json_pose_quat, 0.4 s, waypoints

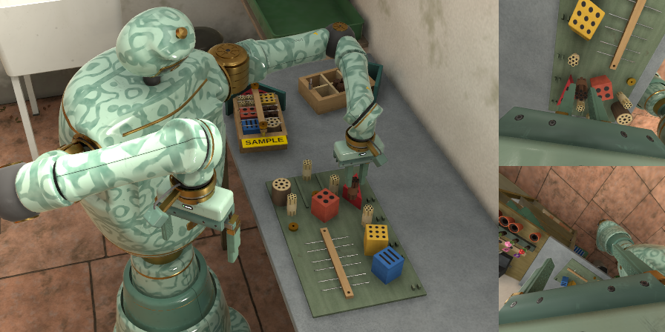R 441 -261 456, -1 0 -100, -96 -26 1, 110. L 398 325 140, 0 0 -100, -60 -80 -1, 24. Base. Camera 968 -748 1262, -48 57 -67, 77 64 -2
{"right": {"position": [0.441, -0.261, 0.456], "rotation": [0.001, 0.795, -0.606, -0.003], "gripper": 0.110}, "left": {"position": [0.398, 0.325, 0.140], "rotation": [0.002, -0.948, 0.318, -0.001], "gripper": 0.024}, "base": [0.000, 0.000, 0.000]}

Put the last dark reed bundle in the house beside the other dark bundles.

{"right": {"position": [0.440, -0.261, 0.456]}, "left": {"position": [0.366, 0.373, 0.192], "rotation": [0.002, -0.963, 0.269, 0.002], "gripper": 0.020}}
